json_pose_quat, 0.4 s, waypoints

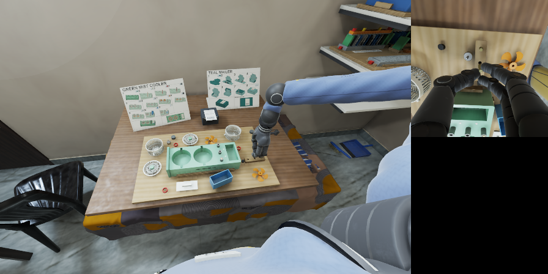R 560 -461 896, 0 0 -100, -98 18 0, 0, tips 0 -10 176, 15 12 178, -15 8 177. Base. Head -18 47. Camera 132 -34 1597, 65 -20 -73, -30 -95 0
{"arm": {"position": [0.560, -0.461, 0.896], "rotation": [0.001, -0.640, 0.768, 0.000], "gripper": 0.000, "thumb": [0.000, -0.010, 0.176], "index": [0.015, 0.012, 0.178], "middle": [-0.015, 0.008, 0.177]}, "base": [0.000, 0.000, 0.000], "head": [-0.307, 0.815]}

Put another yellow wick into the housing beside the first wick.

{"arm": {"position": [0.577, -0.410, 0.955], "rotation": [-0.014, -0.640, 0.768, 0.003], "thumb": [0.000, -0.005, 0.174], "index": [0.015, 0.006, 0.177], "middle": [-0.015, 0.007, 0.176]}, "base": [0.000, 0.000, 0.001]}
